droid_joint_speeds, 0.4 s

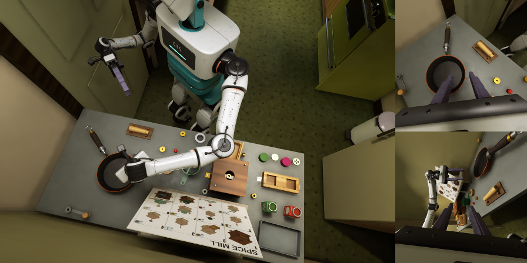R joints 1 28 7 123 -82 78 38, 387 -102 1023, 22 95 -23, -5 -22 -97, 50. L joints 80 37 -74 67 -77 81 -60, 584 160 966, 2 -49 -87, -100 -3 -1, 50. Torso joints 382. Base. Camera 546 490 1866, -29 -24 -93, -72 69 5

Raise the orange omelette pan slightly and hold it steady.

[-0.03, 0.00, 0.02, 0.04, 0.01, 0.00, 0.00, 0.61, 0.00, 0.04, 0.00, 0.08, 0.00, -0.01, 0.04, 0.61, 0.000, 0.151, 0.000, -0.005]
